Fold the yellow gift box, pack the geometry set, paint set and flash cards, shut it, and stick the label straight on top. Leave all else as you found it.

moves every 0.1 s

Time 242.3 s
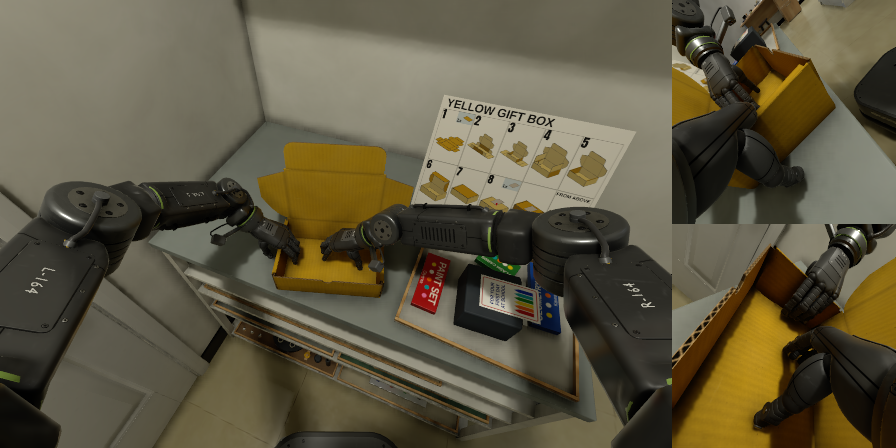C552 R501662348499600501406499534078t513493604i518585606m504584605r490585602l476585588e573581300 L462662351503600498403503523048t513485605i518419604m503430605r490432602l478425592e422574304

Li500505501m500505500r500505500
Lm500505500
Li500502500m500504500l500500501
Li500502500l500502501
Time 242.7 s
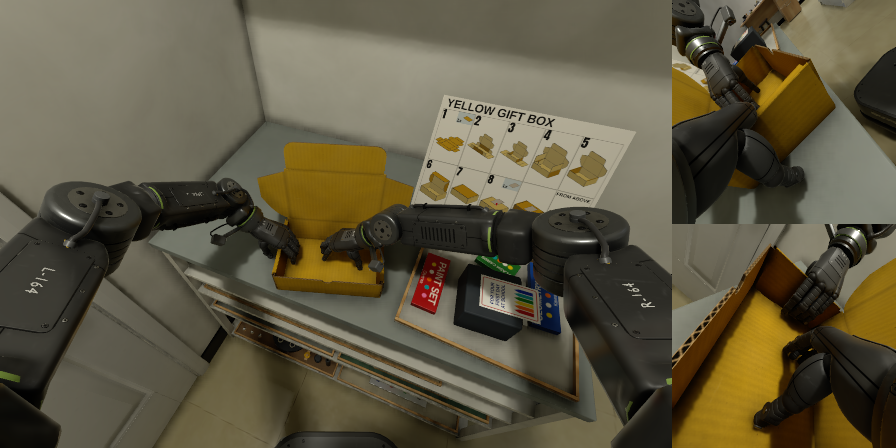C552 R501662348499600501406499534078t513493604i518585606m504584605r490585602l476585588e573581300 L462662351503600498403504523043t513485605i518423605m503436605r490436602l477422591e422574304

R501491496500500501500 L502495494498499499500l500501500
R502477492500499503500 L505487489496498496500e489497498
R505459490501499506500 L505476486495496495500e478488495
R509445491503499510500 L502465486497493495500i500501500l500498500
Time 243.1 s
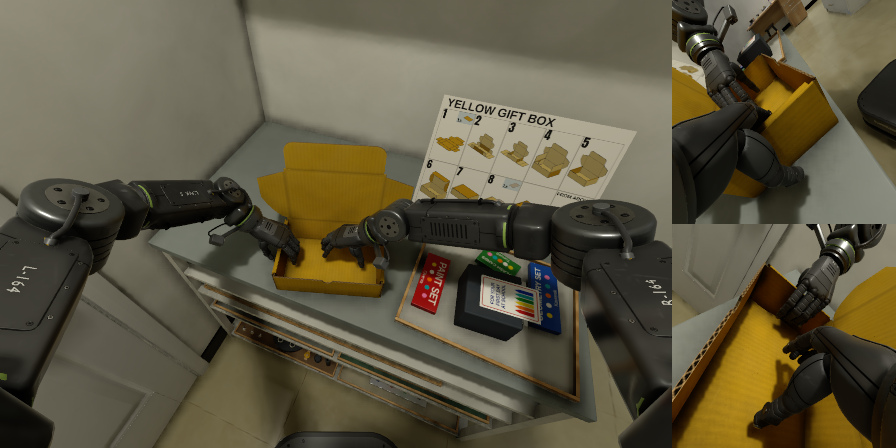C552 R502656346497600501406497534078t513493604i518585606m504584605r490585602l476585588e577578299 L463659349506600495402507521042t513485605i518425605m503437605r490436602l477426592e418572303

R521444490504500511500 L498465486499489495500i500503500l499497499
R537453487504500511500 L495472484500484494500i500504500l500501500
R553467484503500509500e555492465 L493481481500480492500i500504500l500504500
R563480482e553497459 L492486479500478491500i500504500l499503500
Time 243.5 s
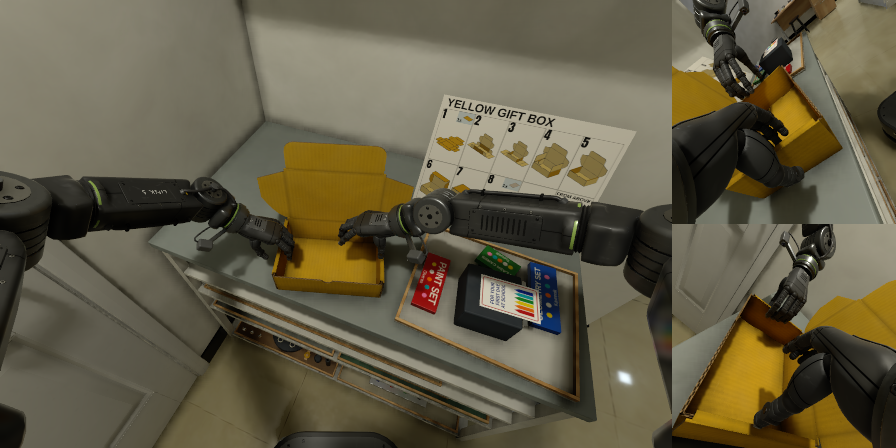C552 R514639342484598507407483533078t513493604i518585606m504584605r490585602l476585588e594572292 L462649343515599496401515502039t513485605i518429605m503437605r490436602l477428592e404564299

R568489481e548497457 L491487479500478491500i500504500l500504500
R570494481e542499456 L491487479500478492500i500505500l500504500
R571497483499500499500e536497458 L491487479500478492500i500505500l500505500
R571499485e530496460 L491488478501477492500i500505500l500504500
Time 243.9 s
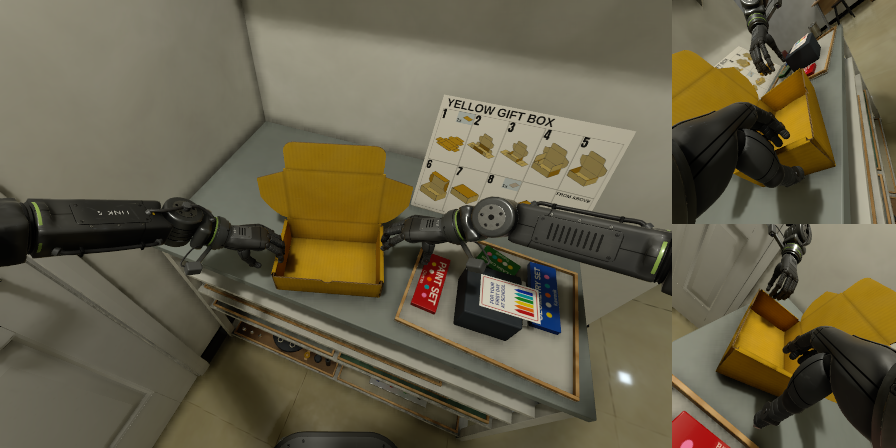C552 R537637337483598507407482533078t513493604i518585606m504584605r490585602l476585588e609570277 L459644337524597502406524476037t513485605i518435605m503437605r490436602l477433592e391562289

R572500487498500498500 L492488478501477491500i500503500
R572501488 L492488479501478491500
R572501488499500498500 L492488479500478491500
R572502488499500498500 L492488479500478492500
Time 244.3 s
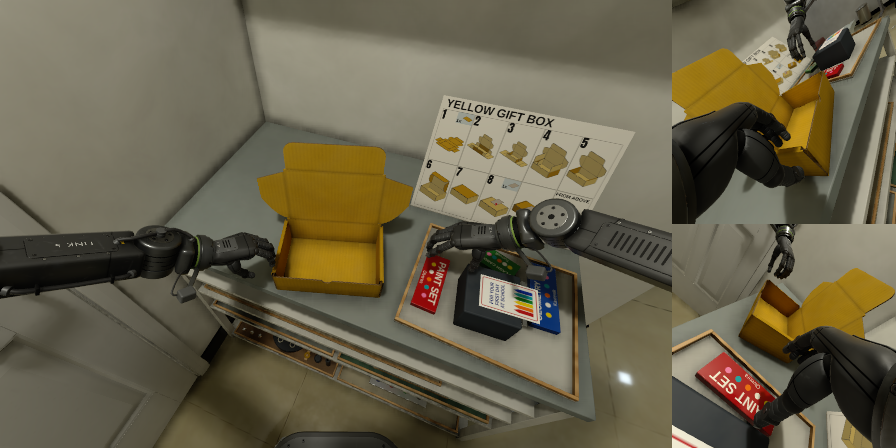C552 R558638333484599506407483534078t513493604i518585606m504584605r490585602l476585588e617569265 L457641331531595509416532456036t513485605i518437605m503437605r490436602l477434592e381563277

R572501488499500498500 L492488478500478492500
R571501488499500498500 L492488478501478492500
R571501488499500498500 L491488481500478492500
R571501488499500498500e506492487 L489486485498479492500
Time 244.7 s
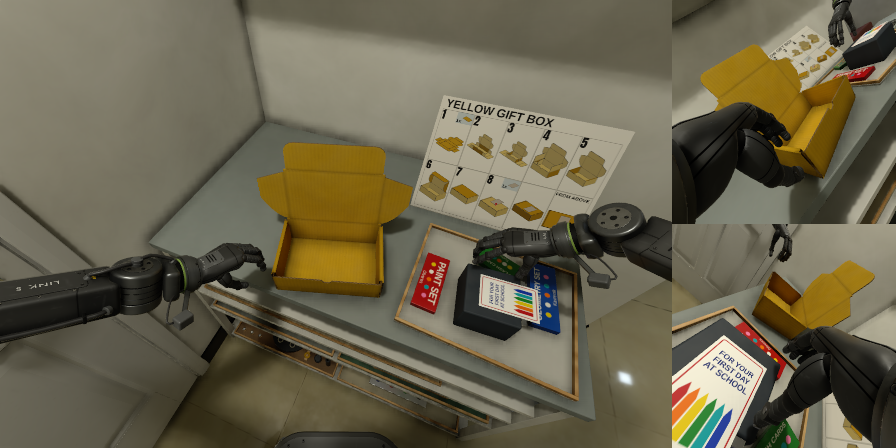C552 R584638329486599505407486534078t513493604i518585606m504584605r490585602l476585588e621567256 L454637324536591519436539434036t513485605i518437605m503437605r490436602l477434592e374568262

R571501488499500498500 L488483494495480491500
R571501488499500497500 L486479505491482490500
R565511489498500494500 L486476513488483490500
R557527490496500488500 L485474518486484490500
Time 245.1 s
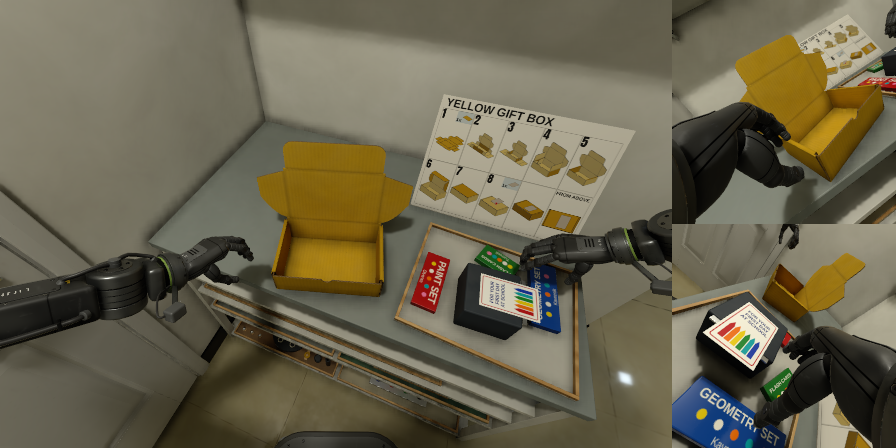C552 R608639325490599503406489534078t513493604i518585606m504584605r490585602l476585588e622565254 L450629326542589518456537418036t513485605i518437605m503437605r490436602l477434592e371566256

R540531493495500487500 L484474518486484490500
R522522496 L484474518486485489500
L484474518486485489500
L484473517486485489500
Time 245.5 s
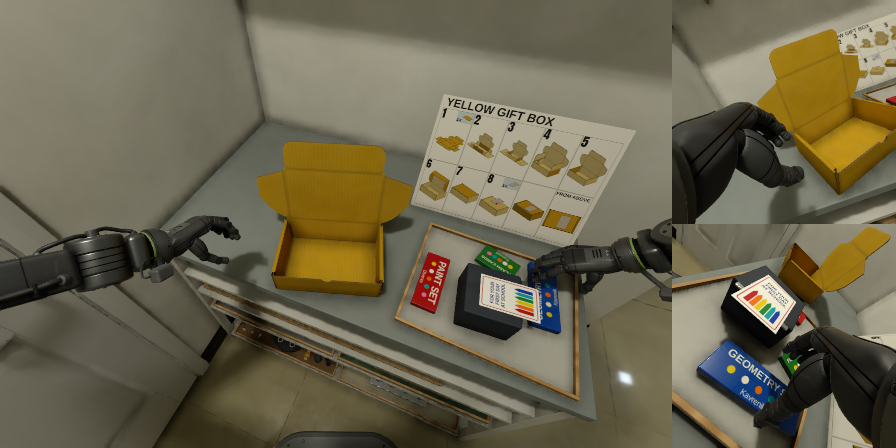C552 R616647324500600499406500534078t513493604i518585606m504584605r490585602l476585588e621568257 L445620332550586511476526407036t513485605i518437605m503437605r490436602l477434592e370559256

L486478513488487492500
R499500499500500499500
L497495503
hold
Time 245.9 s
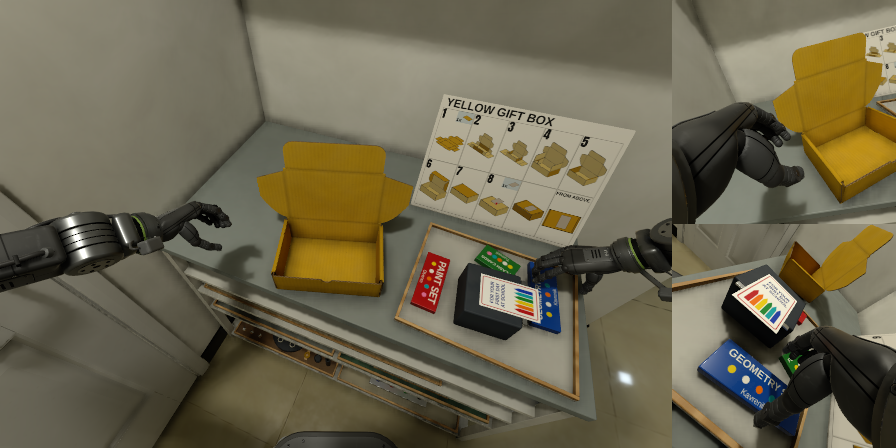C552 R616647324500600499406501534078t513493604i518585606m504584605r490585602l476585588e621568257 L443616335554584509486519403036t513485605i518437605m503437605r490436602l477434592e370555257

hold
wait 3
L499499498
hold
hold
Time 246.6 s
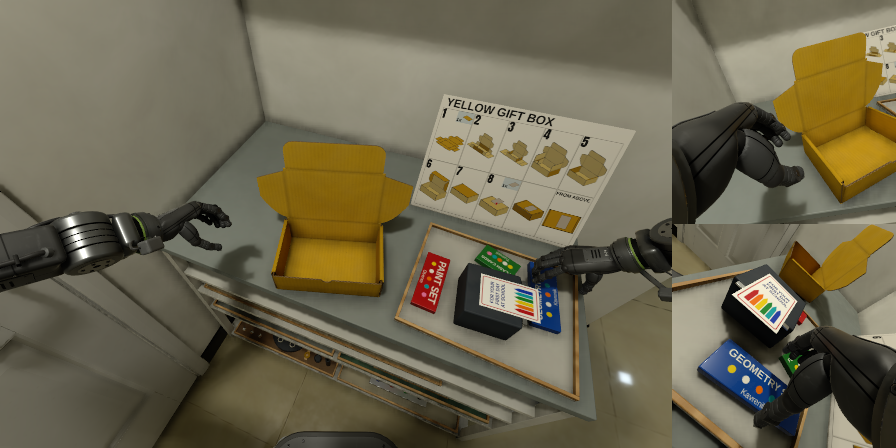C552 R616647324500600499406501534078t513493604i518585606m504584605r490585602l476585588e621568257 L443616335554584509486519403036t513485605i518437605m503437605r490436602l477434592e370555256

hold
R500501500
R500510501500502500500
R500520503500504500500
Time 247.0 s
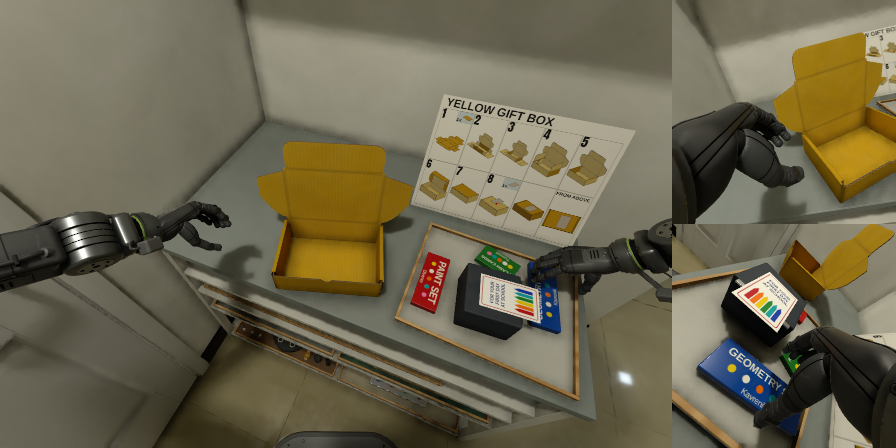C552 R616648324500600499406501535078t513493604i518585606m504584605r490585602l476585588e620568257 L443616335554584509486519403036t513485605i518437605m503437605r490436602l477434592e370555256

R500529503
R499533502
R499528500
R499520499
